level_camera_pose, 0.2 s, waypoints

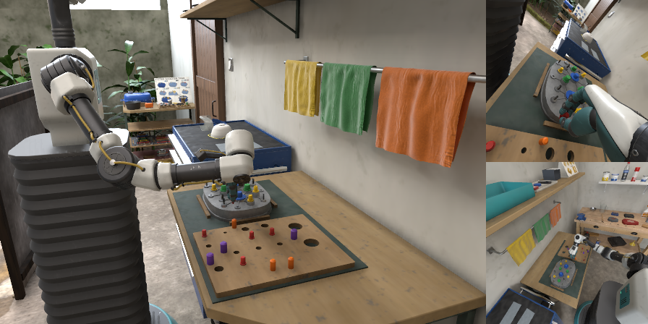R -39 433 1005, -1 100 7, -8 -7 99, 4, tips 15 38 124, 24 55 125, 7 57 125, -9 40 59, -21 39 53. Base. Camera 535, -1 31 95, 100 2 0
R490608501499600507492493599004t500500500i500500500m500500500r500500500l500500500 B500500500

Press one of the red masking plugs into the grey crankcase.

R493607509499600507489493599000t501509497i499496498m500496498r499501499l500501499 B500501500
